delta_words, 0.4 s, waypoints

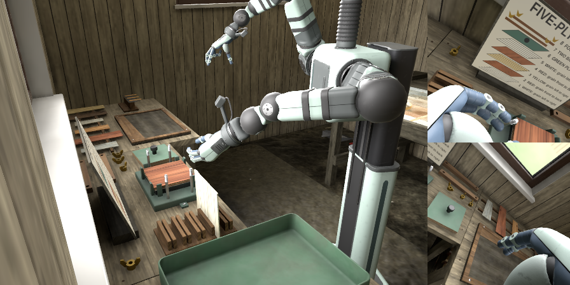R 19 249 1436, 0 100 0, -100 0 -8, 81, tips 13 -11 103, 20 89 104, 5 90 105, -9 34 56. L -64 381 853, -55 30 78, 54 -59 60, 22, tips 13 -22 105, 20 -56 105, 5 -57 106, -8 -34 55. Base. Camera 611, -1 40 92, 100 3 0

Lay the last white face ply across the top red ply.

R right 0 tipaway 0t500500500i500500500m500500500r500500501 L right 47 down 2 near 107 tipnear 17 cw 16 tipleft 14 open 1t500500499i500500500m500499500r500500500 B500500500
